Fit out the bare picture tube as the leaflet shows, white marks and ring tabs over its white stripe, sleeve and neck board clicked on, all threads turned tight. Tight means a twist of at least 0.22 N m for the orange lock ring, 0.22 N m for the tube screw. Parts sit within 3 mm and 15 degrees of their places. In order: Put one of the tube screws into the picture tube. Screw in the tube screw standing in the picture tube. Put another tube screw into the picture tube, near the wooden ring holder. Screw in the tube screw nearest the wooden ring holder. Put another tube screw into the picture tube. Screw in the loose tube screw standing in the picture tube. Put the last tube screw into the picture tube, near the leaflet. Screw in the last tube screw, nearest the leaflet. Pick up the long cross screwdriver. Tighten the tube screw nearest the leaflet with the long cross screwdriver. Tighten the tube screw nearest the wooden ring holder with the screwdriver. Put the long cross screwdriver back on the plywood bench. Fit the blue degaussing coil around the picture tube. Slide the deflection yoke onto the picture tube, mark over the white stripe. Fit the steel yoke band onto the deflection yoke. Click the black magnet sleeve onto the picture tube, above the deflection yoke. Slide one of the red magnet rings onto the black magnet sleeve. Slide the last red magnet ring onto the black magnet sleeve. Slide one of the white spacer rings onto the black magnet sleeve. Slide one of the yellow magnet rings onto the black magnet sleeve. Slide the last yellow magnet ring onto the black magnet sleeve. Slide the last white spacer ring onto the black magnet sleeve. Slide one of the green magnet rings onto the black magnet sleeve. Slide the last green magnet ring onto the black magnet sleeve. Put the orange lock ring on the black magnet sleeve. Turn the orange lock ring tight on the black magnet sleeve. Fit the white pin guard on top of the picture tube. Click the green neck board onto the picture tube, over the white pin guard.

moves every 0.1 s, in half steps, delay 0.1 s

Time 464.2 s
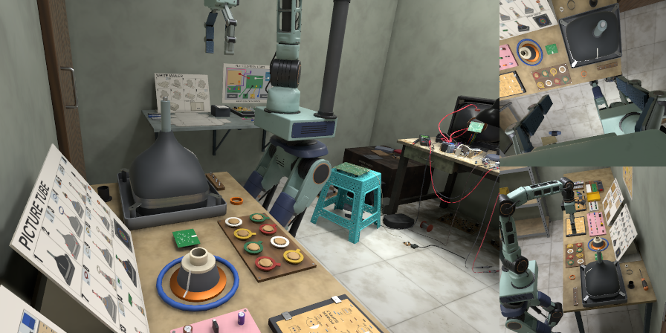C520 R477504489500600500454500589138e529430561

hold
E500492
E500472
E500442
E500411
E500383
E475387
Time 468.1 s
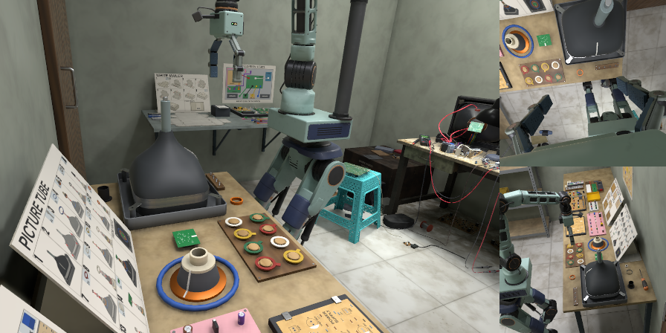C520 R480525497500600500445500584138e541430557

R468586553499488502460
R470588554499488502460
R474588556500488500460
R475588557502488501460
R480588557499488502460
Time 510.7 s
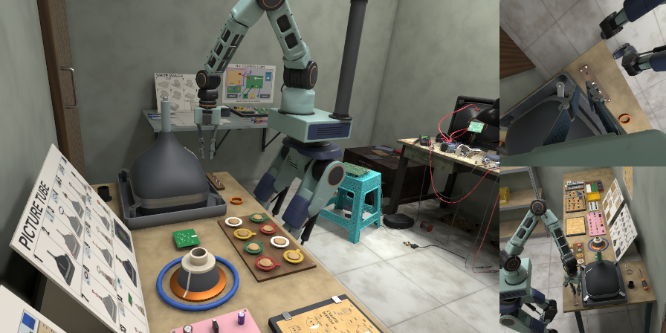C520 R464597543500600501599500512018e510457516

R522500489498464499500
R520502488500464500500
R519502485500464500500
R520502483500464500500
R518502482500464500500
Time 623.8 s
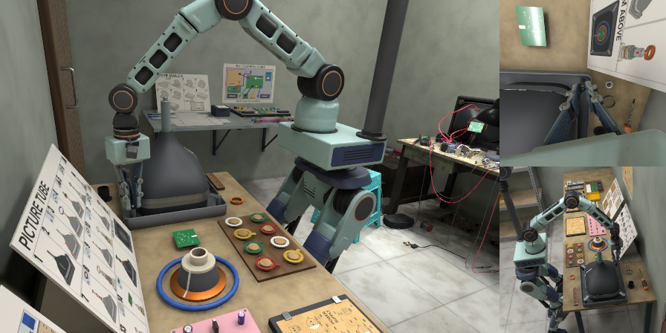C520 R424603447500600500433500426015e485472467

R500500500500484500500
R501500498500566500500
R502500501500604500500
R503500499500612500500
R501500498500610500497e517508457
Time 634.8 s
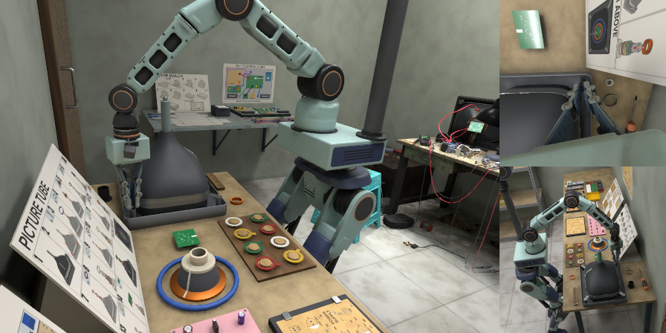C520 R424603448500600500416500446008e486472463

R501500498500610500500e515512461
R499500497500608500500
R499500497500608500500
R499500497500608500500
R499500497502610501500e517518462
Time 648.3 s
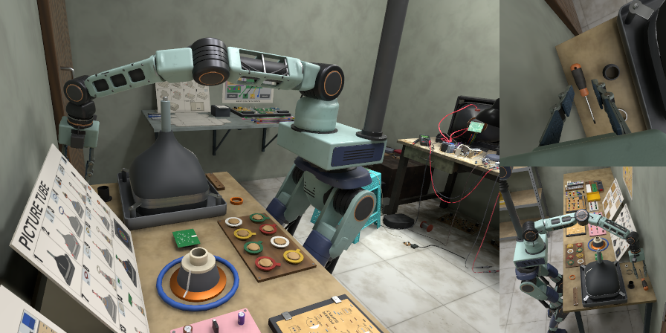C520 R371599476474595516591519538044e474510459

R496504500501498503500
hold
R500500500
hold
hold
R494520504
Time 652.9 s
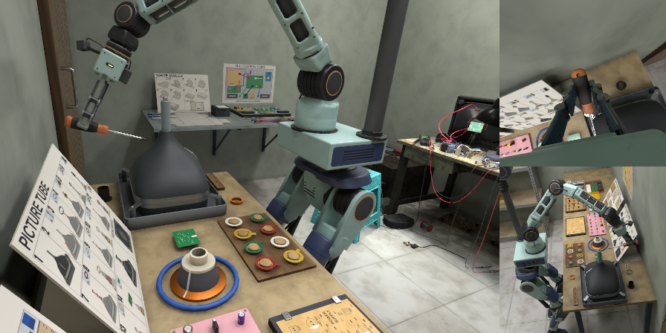C520 R397549453460588475464510593031e504451468

R554500456500464504500
R555504454500462504500
R555508458498462504500
R555514458498464504500
R553518457498464504500
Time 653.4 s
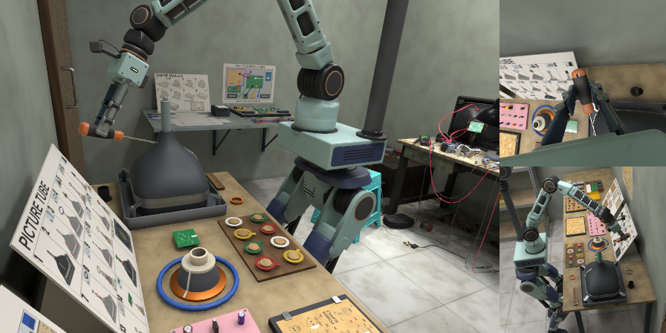C520 R412550440467586461434508574031e510445473

R554522456498462504500
R552526459496464503500
R549530460496464504500
R548534462496464504500
R548536464496462503500e482514495
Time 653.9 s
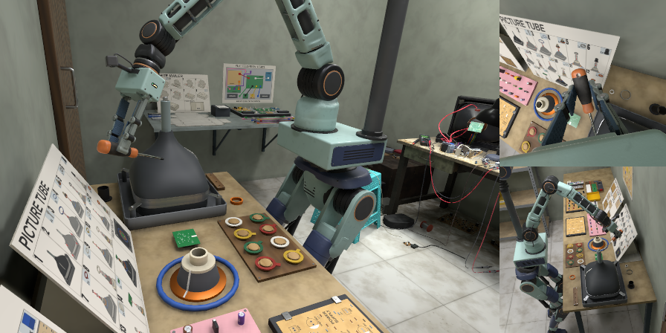C520 R427557429479584450412506547031e510444477

R545540464496462503500
R542546465496464504500
R540550469496464504500
R539550471495464502500
R536552473495464502500
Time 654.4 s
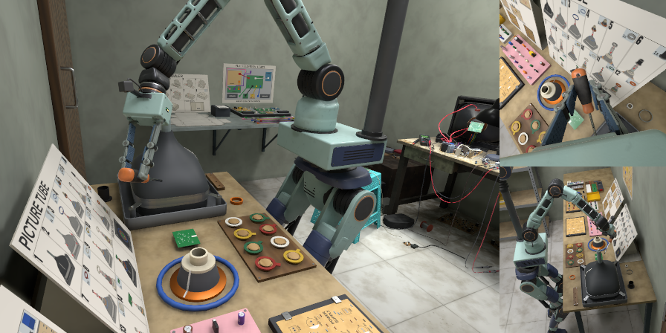C520 R439570419496581442401504513031e503449476

R532556476495464502500
R528560480495464502500
R525564481495464502500
R519564485495464502500
R513564491495464502500e455564482
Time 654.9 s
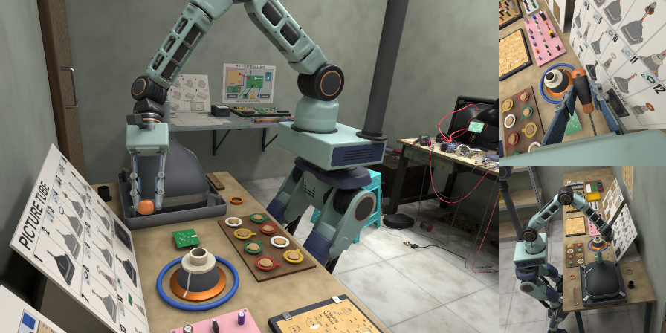C520 R447586413516578440403502477031e490462474

R509554496495472502500
R505542498497480501500
R503520499499490502500
R500506500
hold
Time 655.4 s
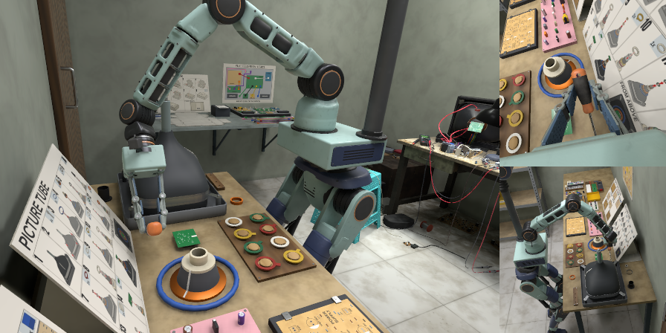C520 R449598412527577442409500458031e481475471

R500500500500500500500
R500500500
R498498504
R495498506
R494498508
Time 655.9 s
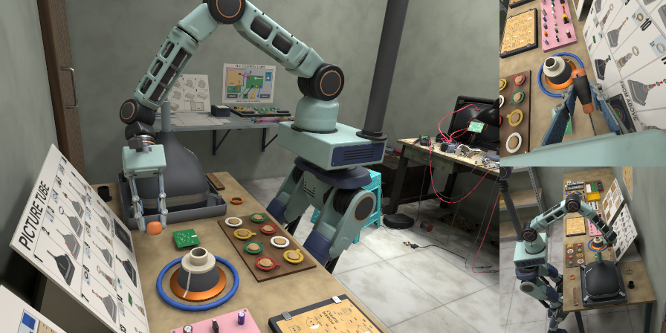C520 R449597413527577442409500458031e481475471

R495500509
R497500510
R497500510
R496500507
R496500507
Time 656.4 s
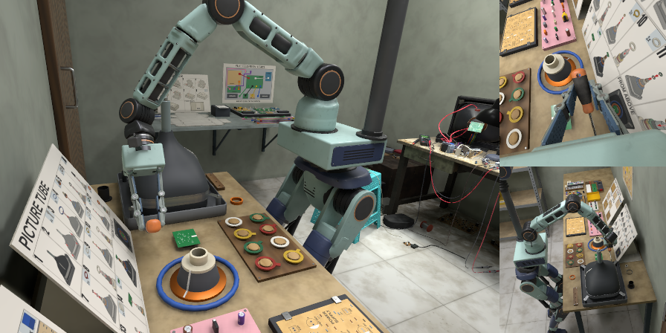C520 R447597415527577441409500458031e481475472

R496500507
R496498507
R497500505
R500500500
hold
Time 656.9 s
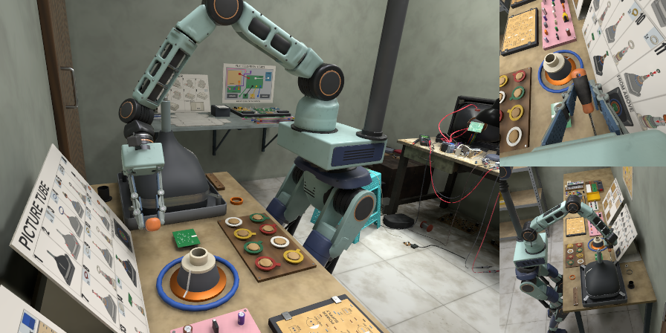C520 R447597416527576441409500458031e480475473

hold
hold
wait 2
R502500501502500501507
hold
R500496504504500502500
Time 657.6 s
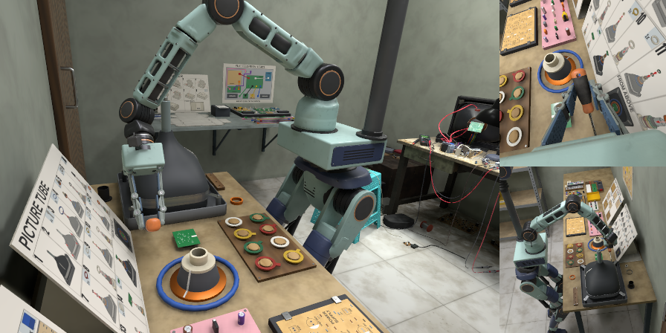C520 R447598416527577442409500458031e480475473

R497488510510500503500
R493480519517500506500
R488474523522500509500
R486468529525500513500
R483462538529500514500
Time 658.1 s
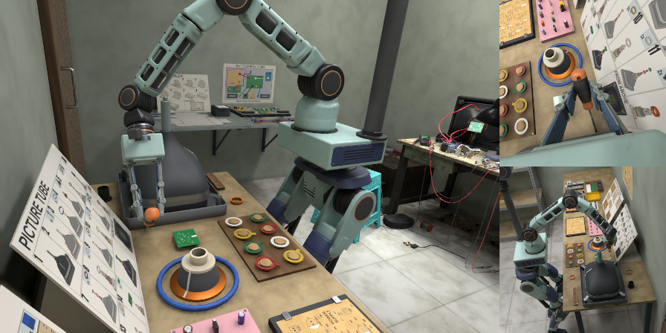C520 R445593420522585452409500458032e485469470

R478460547529500513500
R474464552531500514500
R475470554533500514500
R476476557531500514500
R473484558529500513500e529494470
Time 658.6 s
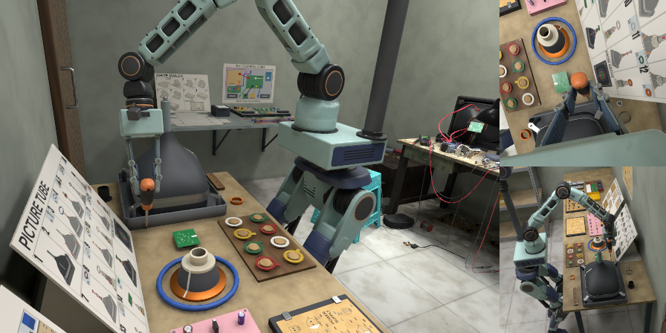C520 R440581432510597476409499458032e498459464

R476494553529498510500
R478500547527498509500
R484506541522500509500
R488508532516500508500
R495512515510500503500
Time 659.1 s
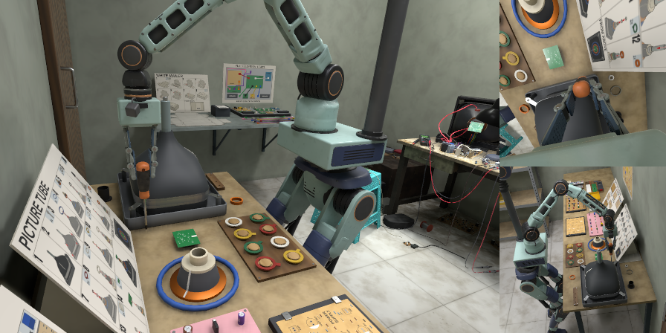C520 R434578444501600497409499458032e504457458

R500512504506500501490
hold
hold
R502512501501500498500
hold
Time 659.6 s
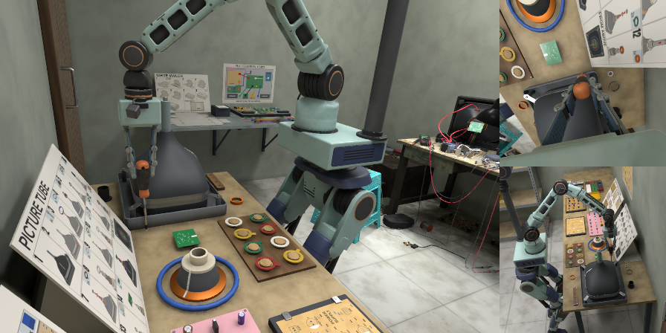C520 R433578445499600500409499458031e505457457

hold
hold
R503488499
R502460501
R497422501
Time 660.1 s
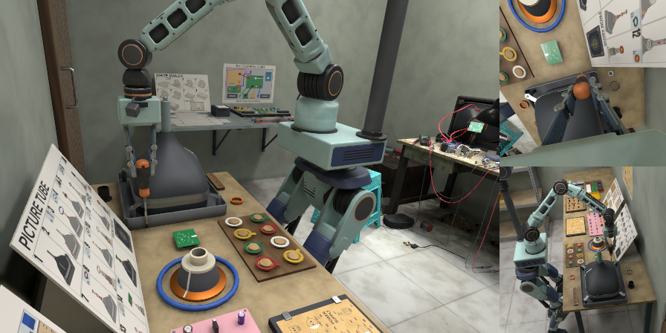C520 R433575445500600500409500458031e505457457

R489404504
R474404507e511482514
R462418508e495498509
R460456509e482510504
R466490510
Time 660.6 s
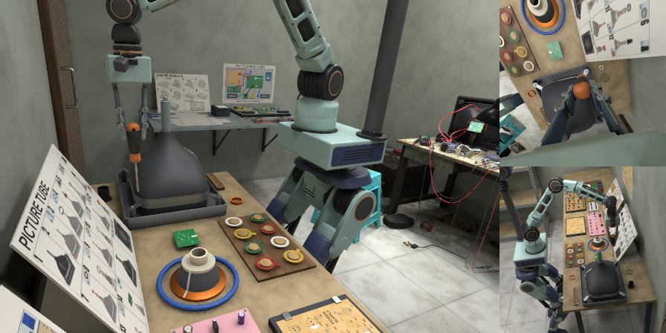C520 R427552447500600500409500458031e509451462

R480504503
hold
hold
hold
hold
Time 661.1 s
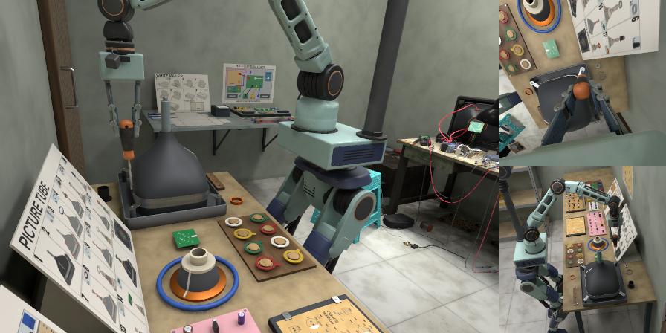C520 R424552447500600500409500458031e506454462

R498516504
R496530504
R496534504
R497530501
R500524500
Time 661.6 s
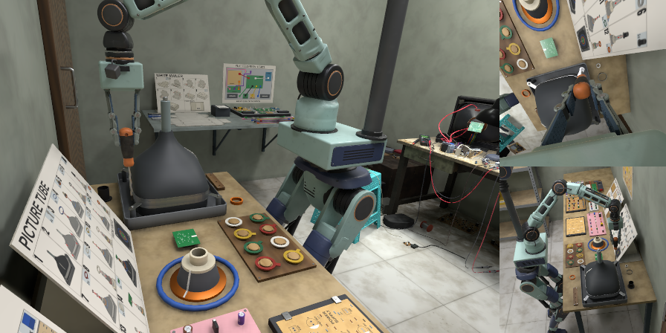C520 R423558448500600500409500458031e504455461

R501520498
R501518498
R500516500
hold
R500508500
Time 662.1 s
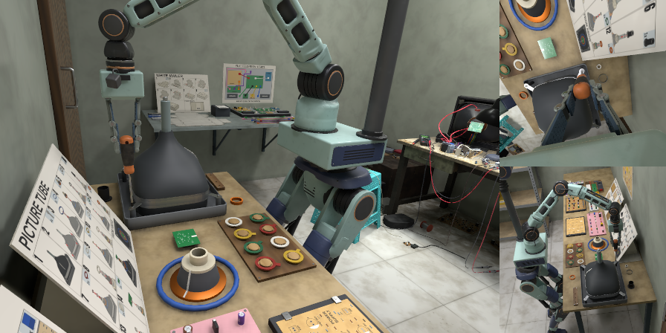C520 R423562448500600500409500458031e502457460

hold
hold
R500508500500516500500
R500508500500532500500
R500508500500538500500
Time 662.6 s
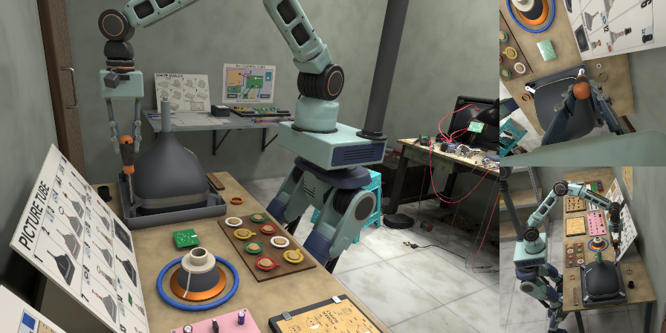C520 R423562448500600500406500466031e502457460

R500508500500538500500
R503508499499540502500e507506481
R503508499499540502500e507506481
R501508498502538501500
R499508497500538500500
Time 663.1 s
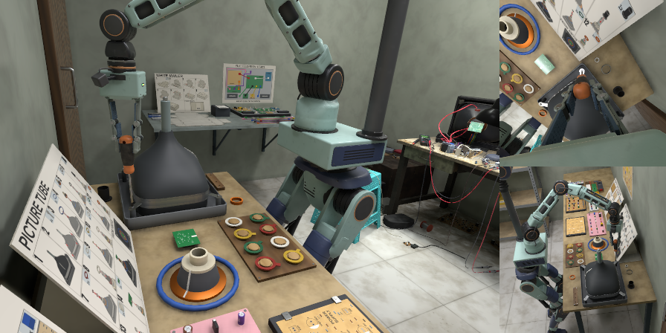C520 R424562448500600500400500502031e504458457

R500508500500538500500
R501508498499538502500
R501508498501538503500
R501508498502540501500
R500508500500540500500
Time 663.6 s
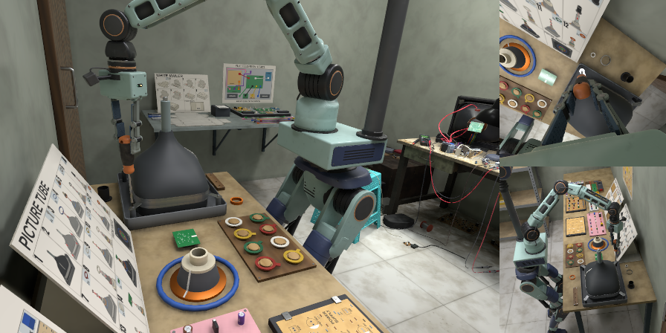C520 R424562448500600500407500537031e504459455

R500508500500538500500
R501508498500538500500
R501508498502538501500e507510481
R501508498501538503500e508510479
R501508498501540503500
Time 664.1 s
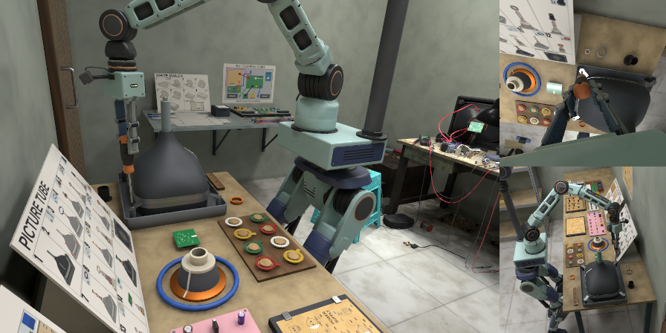C520 R424562448500600500426501568031e505461452

R501508498502540501500
R501508498500538500500
R498500499500500500500
hold
hold
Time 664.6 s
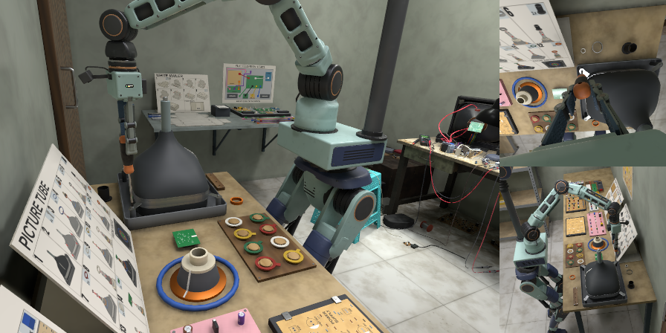C520 R424562448501600500440500580031e506462450

hold
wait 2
R500496500
R500482500e501482498
R500462500e501464498
R500452500e502454501
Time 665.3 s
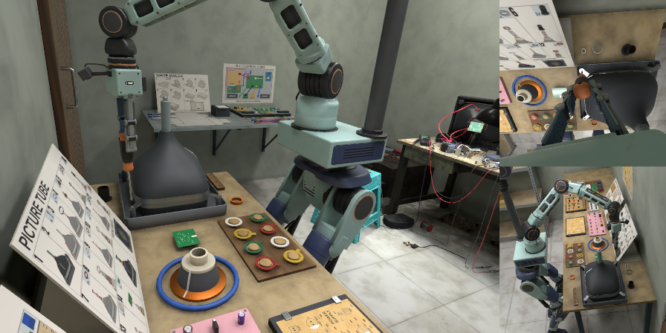C520 R424559448500600500440500580031e506460450

R500452500e502456501
R500454500e500458500
R501460498e500460500
R500474500e496466498
R500488500
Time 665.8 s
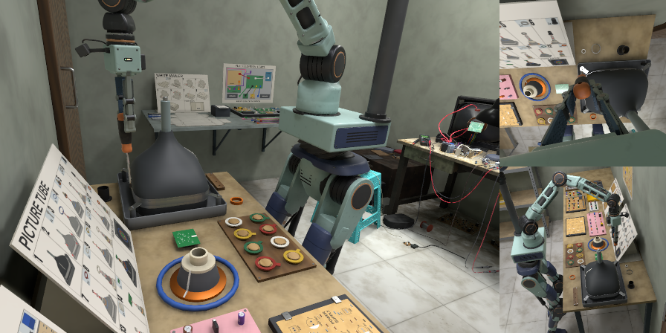C520 R424547448500600500440500580031e506448450

hold
hold
hold
hold
R523498498500496500500
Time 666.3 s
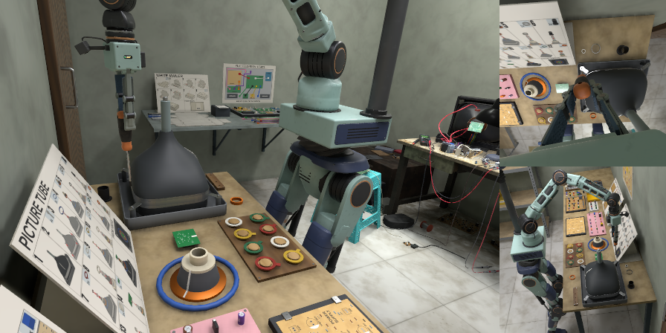C520 R424546448500600500440500580031e506446450

R551496497500492500500
R579494499500486500500
R595494508500482500500
R603494518501482498500e574442522
R605494528501482498500e572446530
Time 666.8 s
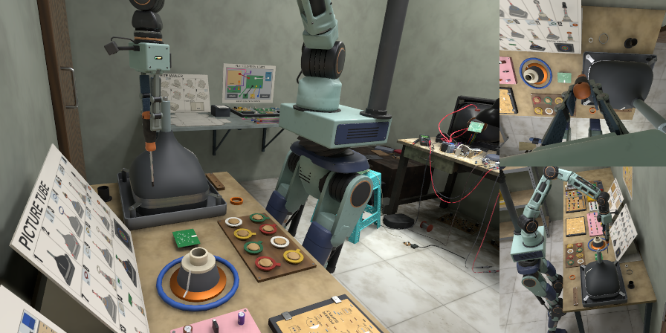C520 R443545449499600499431500572031e518436453

R601498535501482498500
R595500546503482499500
R591502555503482499500
R586508561501482498500
R574514567501482498500
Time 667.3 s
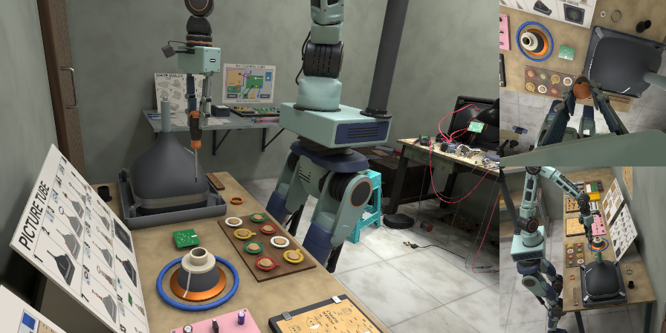C520 R469546461498600500419499559031e537421467

R561520565501484498500
R541524548501488498500
R521526529501492498500
R507516513
R501504503
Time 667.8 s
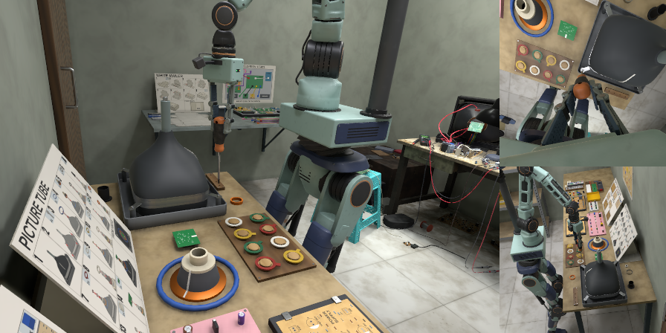C520 R482552474499600500413500549031e540416480

hold
hold
R501516503
R502532505
R500534504
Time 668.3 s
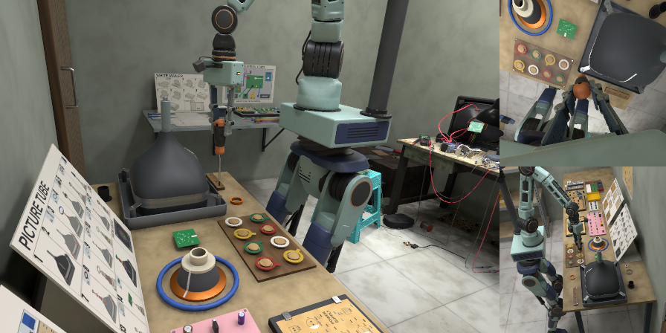C520 R482554475500600500413500549031e539417479

R499528502e481514470
R500524500e484512474
R498520499e484510483
R498518499e484508487
R498514499e487506491
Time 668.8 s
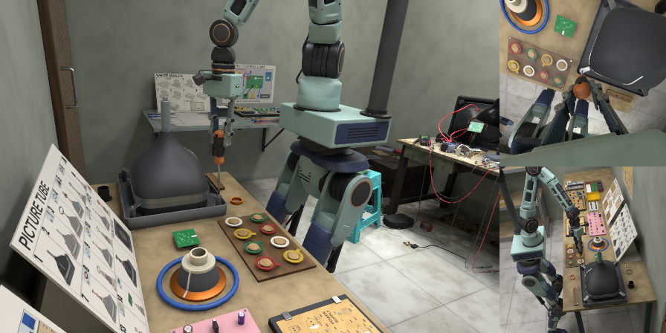C520 R481562475499600500413499549031e533420471

R501510498e492504494
Re496504496
hold
hold
R502506501500516500500
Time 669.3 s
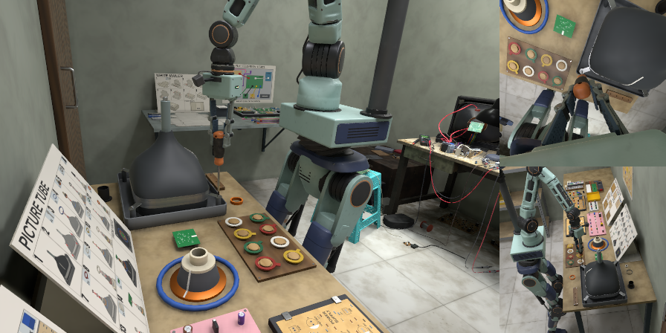C520 R481562475499600500413499549031e532421470

R503502499500532500500
R503502499500538500500
R503502499500538500500
R503502499500540500500
R503502499500540500500
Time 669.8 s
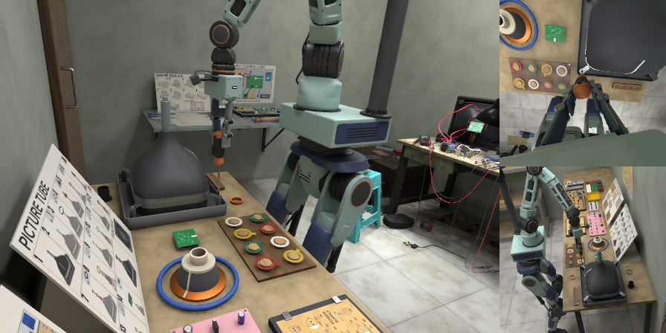C520 R482562475499600500431499573031e534421469

R503502499500538500500
R501502498501538498500
R501502498501540498500
R503502499500540500500
R503500499500538500500e506508479
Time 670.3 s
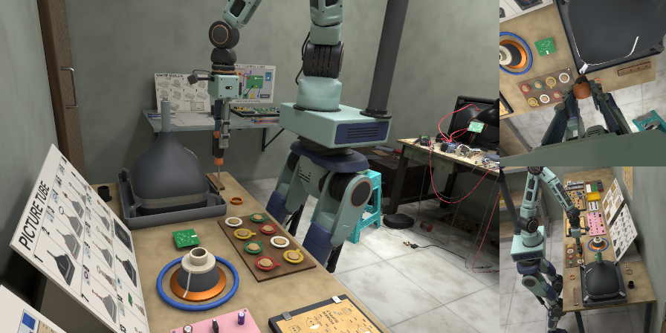C520 R482562474499600501463499593031e535422465

R501500498500538500500
R501500498501538498500
R501500498501538498500
R501500498501538498500
R501500498500538500500
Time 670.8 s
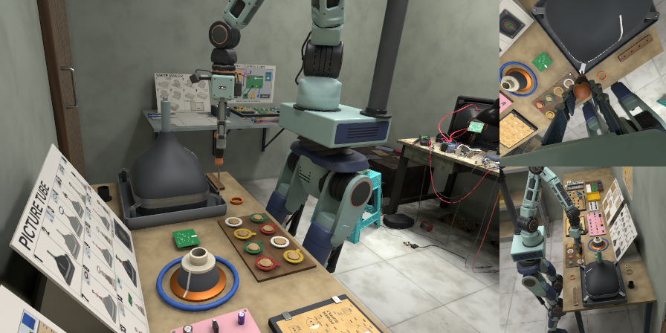C520 R482562474500600501498499600031e536424460

R501500498500538500500
R501500498500536500500e506512479
R501500498501538498500
R501500498501538498500
R501500498500538500500
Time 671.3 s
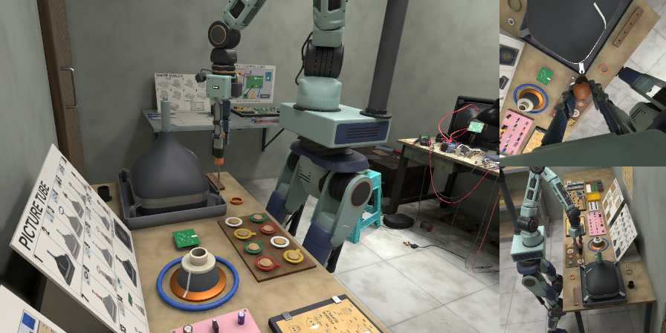C520 R482562474500600501534499594031e538427454

R500500500498538499500
R500500500498530499500
R500500500500494500500
hold
hold
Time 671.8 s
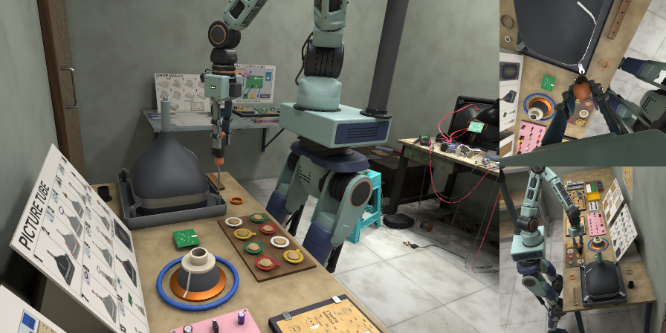C520 R482562474500600501547499588031e539428452

hold
hold
R498476499500498500500
R495450497500496500500
R481426497500494500500e541484516
